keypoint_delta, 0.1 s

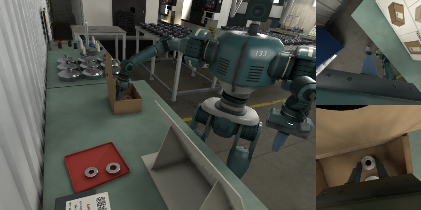R -196 582 1087, -25 96 -10, -36 1 93, 38. L 424 403 498, -1 100 0, -87 -1 50, 0. Base. Camera 1454, 4 49 87, 100 -9 0

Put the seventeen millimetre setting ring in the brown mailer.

R500503500504500490495500510 L500500500 B500500500
